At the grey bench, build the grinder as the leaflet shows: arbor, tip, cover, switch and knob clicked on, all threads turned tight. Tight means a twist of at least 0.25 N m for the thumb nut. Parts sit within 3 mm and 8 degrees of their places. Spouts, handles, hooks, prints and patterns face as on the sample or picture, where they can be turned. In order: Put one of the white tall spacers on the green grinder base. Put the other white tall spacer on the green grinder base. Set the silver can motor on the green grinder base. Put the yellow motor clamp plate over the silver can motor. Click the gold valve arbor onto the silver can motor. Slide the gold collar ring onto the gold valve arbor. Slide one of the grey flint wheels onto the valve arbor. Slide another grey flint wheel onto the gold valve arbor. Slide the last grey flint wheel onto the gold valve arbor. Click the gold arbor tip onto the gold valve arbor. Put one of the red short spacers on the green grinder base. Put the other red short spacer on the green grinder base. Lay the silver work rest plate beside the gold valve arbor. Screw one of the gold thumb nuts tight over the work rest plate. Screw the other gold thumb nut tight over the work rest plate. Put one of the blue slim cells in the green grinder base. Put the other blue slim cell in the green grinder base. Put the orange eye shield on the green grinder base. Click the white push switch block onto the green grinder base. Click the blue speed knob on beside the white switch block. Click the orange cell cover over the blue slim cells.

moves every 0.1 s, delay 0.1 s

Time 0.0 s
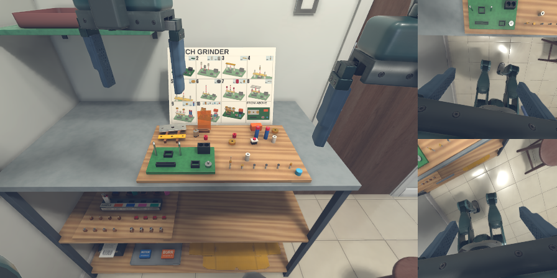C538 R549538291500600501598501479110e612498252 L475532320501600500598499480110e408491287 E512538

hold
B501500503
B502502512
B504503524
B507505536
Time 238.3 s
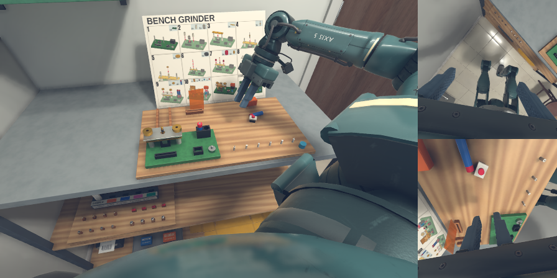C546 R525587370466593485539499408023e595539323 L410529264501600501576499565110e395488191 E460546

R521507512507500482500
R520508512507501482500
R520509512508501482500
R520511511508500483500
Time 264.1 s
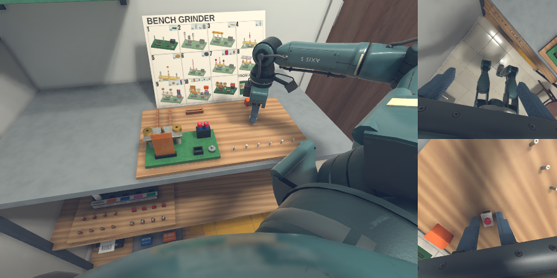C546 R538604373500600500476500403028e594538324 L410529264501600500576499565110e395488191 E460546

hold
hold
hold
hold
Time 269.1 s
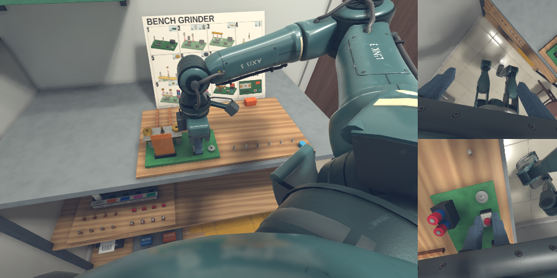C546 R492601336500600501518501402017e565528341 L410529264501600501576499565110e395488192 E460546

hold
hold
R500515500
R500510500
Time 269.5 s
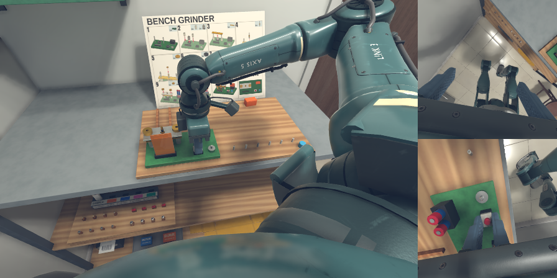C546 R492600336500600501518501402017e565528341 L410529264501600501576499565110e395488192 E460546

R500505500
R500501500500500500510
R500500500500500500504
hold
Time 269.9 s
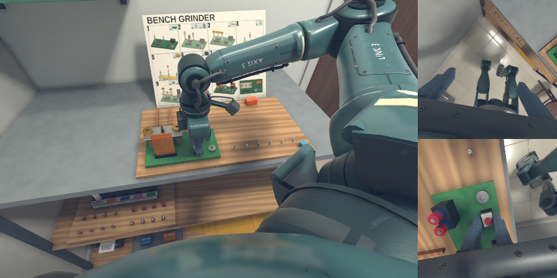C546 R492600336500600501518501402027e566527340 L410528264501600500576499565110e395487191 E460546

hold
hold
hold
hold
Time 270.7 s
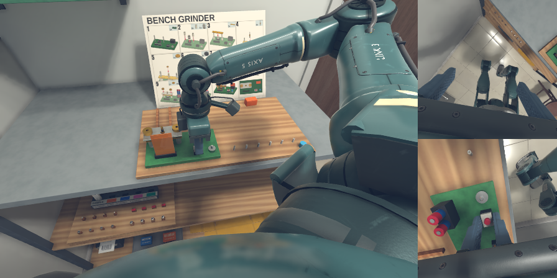C546 R492600336500600501518501402021e566528340 L410528264501600501576499565110e395488191 E460546

hold
hold
R500500500500500500479
hold
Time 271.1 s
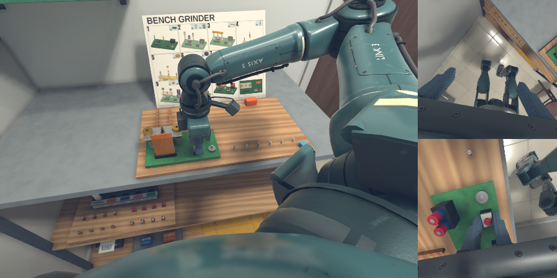C546 R492600336500600501518501402021e566528340 L410528264501600500576499565110e395488191 E460546

hold
hold
hold
R499499500
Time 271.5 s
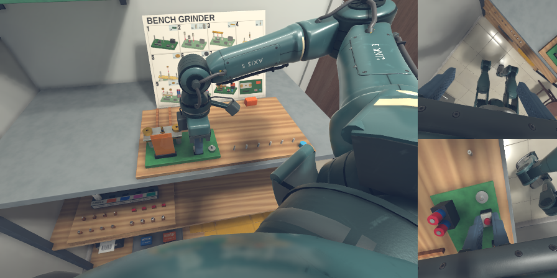C546 R492600336500600501518501402017e566528340 L410528264501600500576499565110e395488191 E460546

R499498500
hold
hold
R500499500
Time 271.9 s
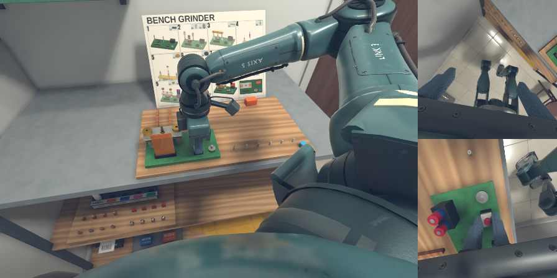C546 R492600336500600501518501402017e565527340 L410528264501600500576499565110e395488191 E460546

R500500500500500501510
hold
hold
R500501500
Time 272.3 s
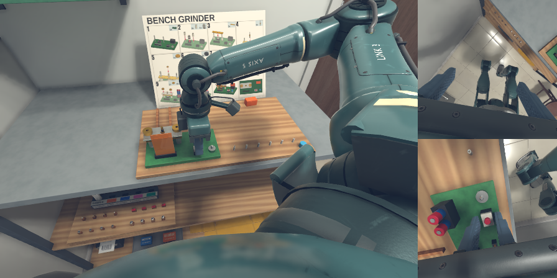C546 R492600336499600501518501402027e566528340 L410528264501600501576499565110e395488191 E460546

hold
hold
hold
R500492500
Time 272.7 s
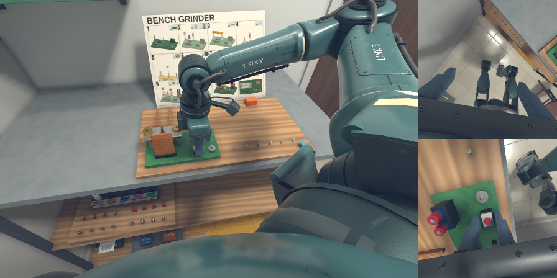C546 R492600336499600501518501402027e566528340 L410529264501600500576499565110e395488191 E460546

R502484500
R511484501e513495494
R523488503500501500503
R537492504
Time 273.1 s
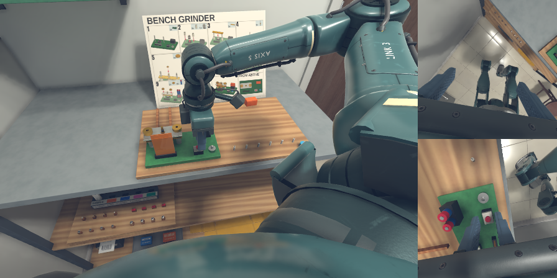C546 R496595336499600501517501402027e569526339 L410529264501600501576499565110e395488191 E460546

R547495505500501499500
R552497506500502499500
R553498506
R554500506500502500500
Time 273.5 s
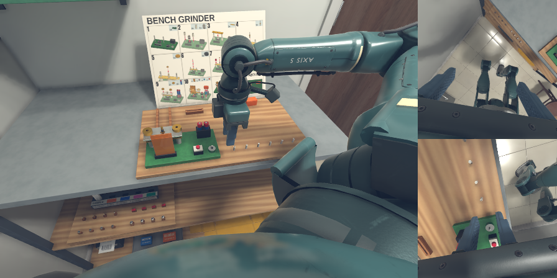C546 R516593338499600501515501401030e588534329 L410529264501600501576499565110e395488191 E460546

R554502506
R554503506500502499500e532532454
R554504506e524531455
R553505506500502499500e520526455
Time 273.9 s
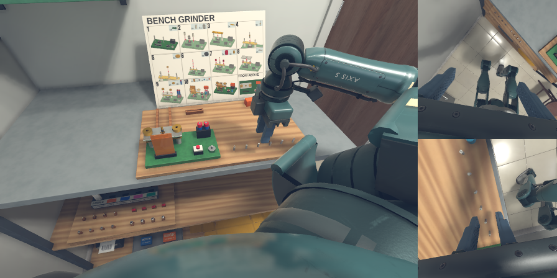C546 R539593341499600500512500401030e605547309 L410529264501600501576499565110e395488191 E460546

R553507506e518509457
R552510506500502499500e515496461
R549511506e512495465
R536513505500501499500e507499476
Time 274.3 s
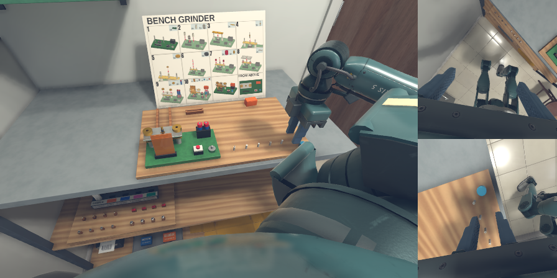C546 R562597343500600500510500400030e613553291 L410529264501600501576499565110e395488191 E460546

R521513503e503502487
R509510501
R503505501
R500502500
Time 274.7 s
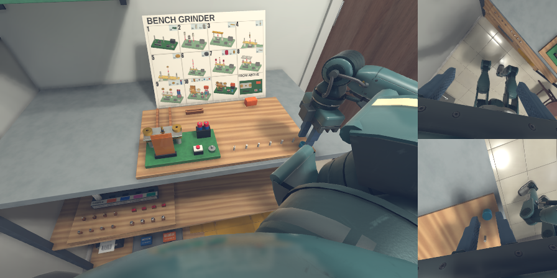C546 R571602344500600500509500400030e615553283 L410529264501600500576499565110e395488191 E460546

hold
hold
hold
R500504500
R500508500
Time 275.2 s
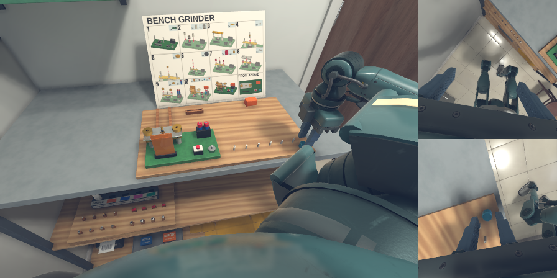C546 R571602344501600500509500400030e615553283 L410529264501600501576499565110e395488191 E460546

R500510500
R500510500
R500507500
R500503500
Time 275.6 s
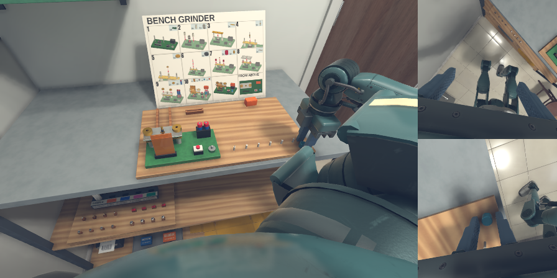C546 R571606344501600500509500400030e615553283 L410529264501600501576499565110e395488191 E460546

R500501500
hold
R500500500500501500470
hold
hold
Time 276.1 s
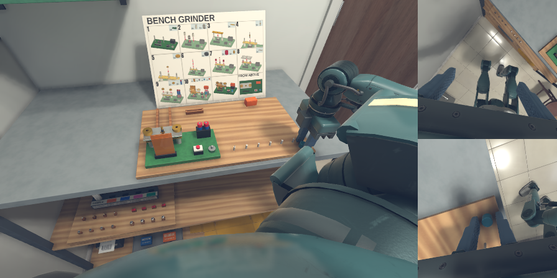C546 R571607344501600500509500400029e615553283 L410529264501600500576499565110e395488191 E460546

hold
hold
hold
hold
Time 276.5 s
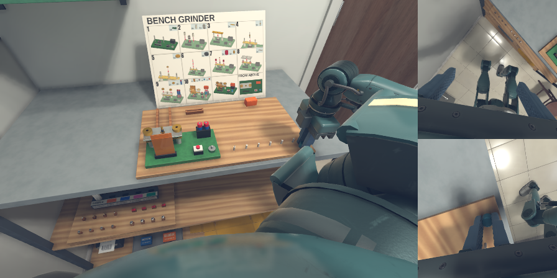C546 R571607344501600500508500400017e615553283 L410529264501600500576499565110e395488191 E460546

hold
hold
R500497500
R499493500
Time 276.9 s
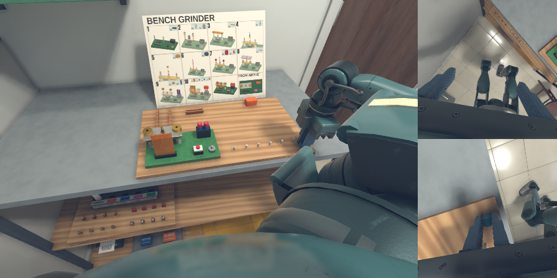C546 R571607344501600500508500400017e615553283 L410529264501600501576499565110e395488191 E460546

R495488499500499500500
R489485499e498502507
R476483498500499500500e496501516
R463484497500498500500e494494527
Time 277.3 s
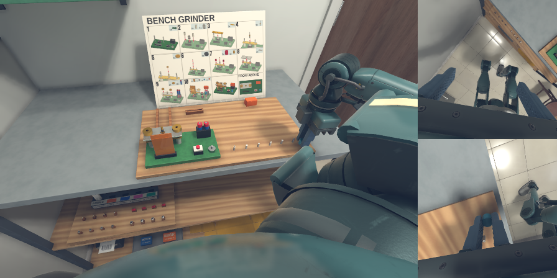C546 R568602343501600500509500400017e615553285 L410529264501600501576499565110e395488191 E460546

R456486496e491491534
R453489495500498500500e487490538
R451491495
R451493495500498501500
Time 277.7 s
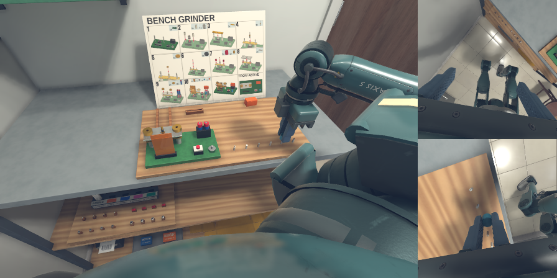C546 R550596342501600501512500401017e611549299 L410529264501600500576499565110e395488191 E460546

R451496494
R451497495500498501500
R451498495
R451499495500498500500
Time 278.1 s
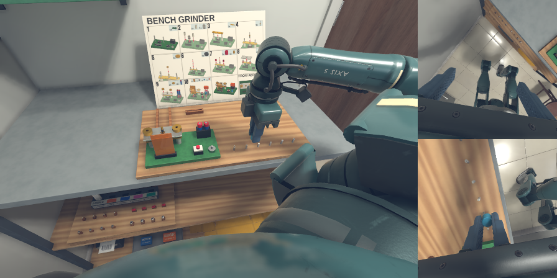C546 R528594340500600501514501401017e600541317 L410529264501600500576499565110e395488191 E460546

R452501495
R456503497500499501500e459484529
R468506497500499501500e469488519
R480508498
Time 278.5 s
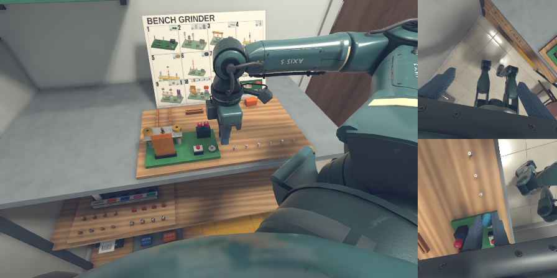C546 R508594338501600501516501401017e582534333 L410529264501600500576499565110e395488191 E460546

R490507499
R497504500
R500503500
R501502500
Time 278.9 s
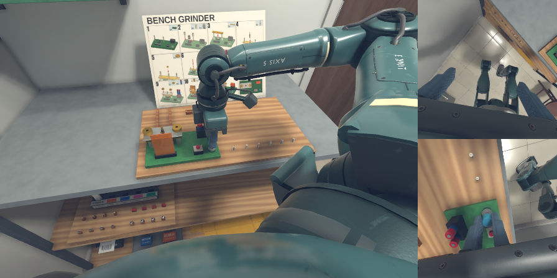C546 R502597337500600501517501401017e577532336 L410529264501600501576499565110e395488191 E460546

hold
hold
hold
R500503500
R500505500
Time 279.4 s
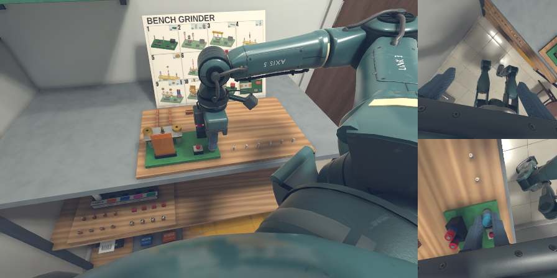C546 R502597337500600501517501401017e577532336 L410529264501600501576499565110e395488191 E460546

R500504501
R500502501
hold
R501501500
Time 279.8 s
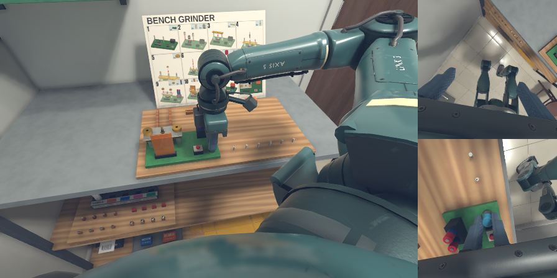C546 R502599337500600501517501401017e577532336 L410529264501600501576499565110e395488191 E460546

hold
hold
hold
R500503500
R500505500
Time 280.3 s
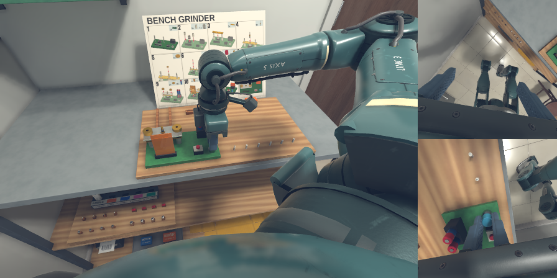C546 R502599337500600501517501401017e577532336 L410529264501600501576499565110e395488191 E460546

R500506500
R500506500
R500507500
R500510500
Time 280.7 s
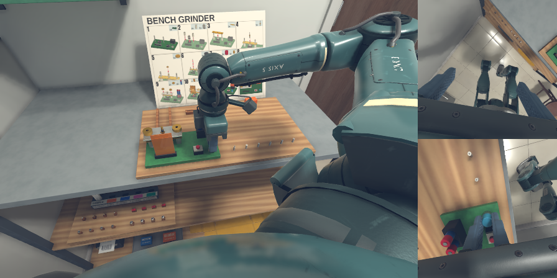C546 R502600338500600501517501401017e576533336 L410529264501600501576499565110e395488191 E460546

R500512500
R500515500
R500517500
R500519500
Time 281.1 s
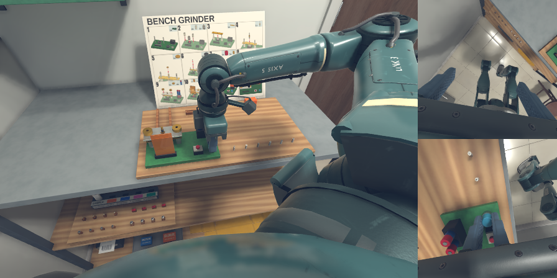C546 R502601338500600502517502402017e576533337 L410529264501600501576499565110e395488192 E460546

R500519500
hold
hold
R500514500
R500510500
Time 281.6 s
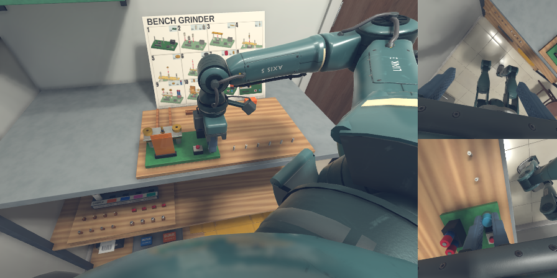C546 R502601338500600502517502401017e576533337 L410529264501600501576499565110e395488192 E460546

R500505500
R500501500499499500510
R500500500500499500504
hold
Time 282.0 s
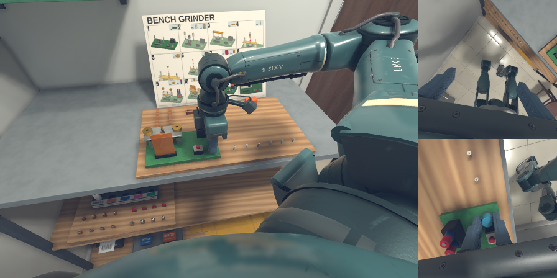C546 R502601337500600500518500402026e576533336 L410528264501600500576499565110e395488191 E460546

hold
hold
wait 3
R500500500500500500479
hold
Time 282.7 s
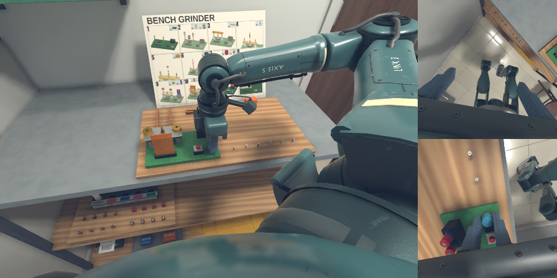C546 R502601337500600501518501402021e576533336 L410528264501600501576499565110e395488191 E460546

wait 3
R500499500
R500498500
hold
hold
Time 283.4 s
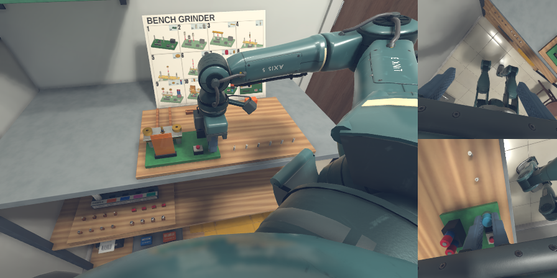C546 R502601337500600501518501402017e576533336 L410529264501600500576499565110e395488191 E460546

R500499500
R500500500500500500510
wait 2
R500501500
hold
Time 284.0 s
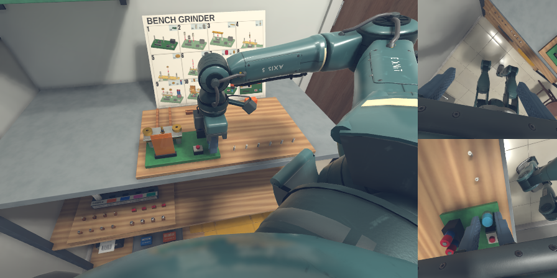C546 R502601337500600501518501402027e576533336 L410529264501600501576499565110e395488191 E460546

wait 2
R500497500
R500494500
R500490500
R501487502
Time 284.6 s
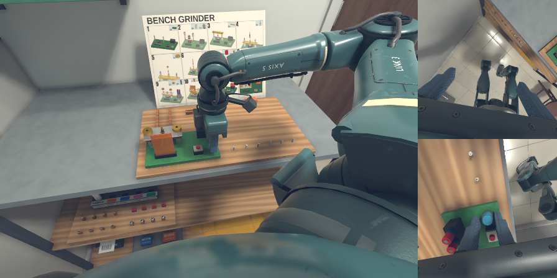C546 R502599337500600501518501402027e576533336 L410529264501600500576499565110e395488191 E460546

R505487508
R510489517500500500508
R517491528500499500500
R523493537500498500500
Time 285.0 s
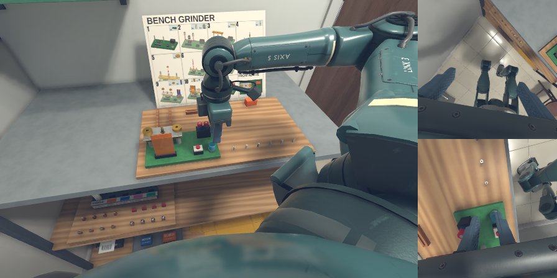C546 R505594342500600501518501402033e579533335 L410529264501600501576499565110e395488191 E460546

R525496541e513501491
R526498542500499500500
R526499543500498500500
R526501543
